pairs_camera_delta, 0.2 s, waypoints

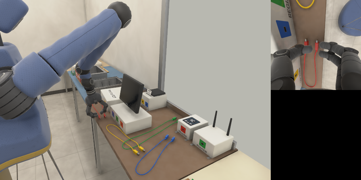R -259 177 1251, 20 88 44, -90 34 -27, 18, tips 0 -21 158, 15 20 160, -15 20 160. Base. Camera 658, 0 -93 -37

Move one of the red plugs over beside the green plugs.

position x=-2 y=+12 z=+10 rotation rx=+0.0 ry=-1.9 rz=-0.7 grip=+1 thumb thumb_x=+0 thumb_y=+0 thumb_z=+0 index index_x=+0 index_y=+0 index_z=+0 middle middle_x=+0 middle_y=+0 middle_z=+0 | base forward=+0 left=+0 turn_left=+0.0
